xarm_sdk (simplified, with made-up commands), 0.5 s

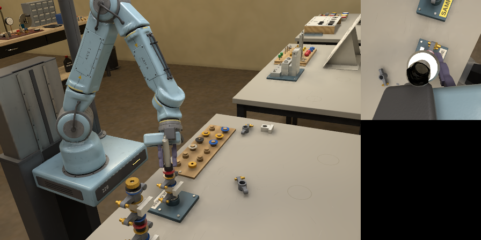R 458 -28 149, 32 -56 -77, -87 -49 0, 26. Base. Camera 911 -698 666, -47 77 -43, 87 49 -9
arm.set_servo_cartesian([458.0, -28.3, 149.0, 180.0, -40.0, -60.5])
arm.set_gripper_position(304)
base.move(0.0, 0.0, 0.0)

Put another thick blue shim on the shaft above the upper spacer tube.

arm.set_servo_cartesian([459.2, -26.6, 148.9, 179.9, -40.0, -60.4])
arm.set_gripper_position(395)
